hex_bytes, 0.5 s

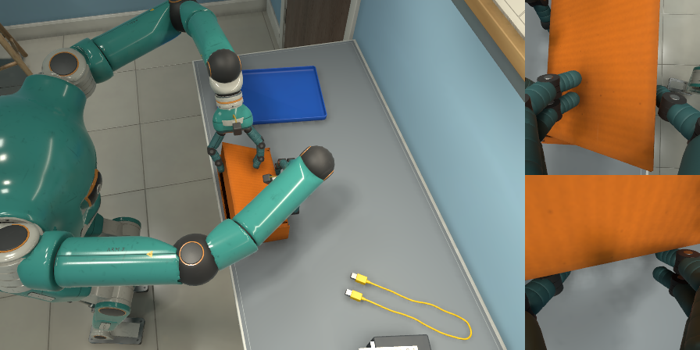R 69 950 595, -21 93 32, -13 -35 93, 80, tips 0 -49 146, 12 48 146, -12 48 147. L -42 878 623, 13 88 -46, -98 5 -19, 67, tips 0 45 145, 12 -37 146, -12 -40 146. Base. Camera 991, 1 83 56, 100 -1 0

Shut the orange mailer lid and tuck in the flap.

8008008008008008005BF8008008008008098138008008007CD81D8518A67F18469A88007897F580082F7FF8008207FF800800800
